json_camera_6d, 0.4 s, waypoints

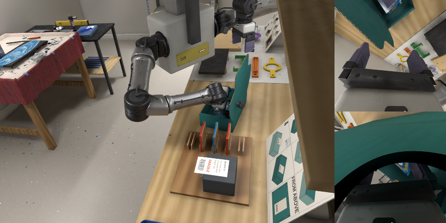R 270 -50 1256, 41 13 90, -23 97 -4, 94. L 329 -292 1160, 13 78 61, -29 -56 78, 94. Base. Camera 1688, -12 -78 -61
{"right": {"position": [0.270, -0.050, 1.256], "rotation": [0.883, 0.195, -0.427, -0.233, 0.972, -0.039], "gripper": 0.094}, "left": {"position": [0.329, -0.292, 1.160], "rotation": [-0.948, 0.277, -0.157, -0.291, -0.559, 0.776], "gripper": 0.094}, "base": [0.000, 0.000, 0.000]}

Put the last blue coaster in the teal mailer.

{"right": {"position": [0.253, -0.090, 1.213], "rotation": [0.885, 0.187, -0.425, -0.228, 0.973, -0.046], "gripper": 0.054}, "left": {"position": [0.329, -0.293, 1.160], "rotation": [-0.948, 0.277, -0.157, -0.291, -0.559, 0.776], "gripper": 0.094}, "base": [0.000, 0.000, 0.000]}
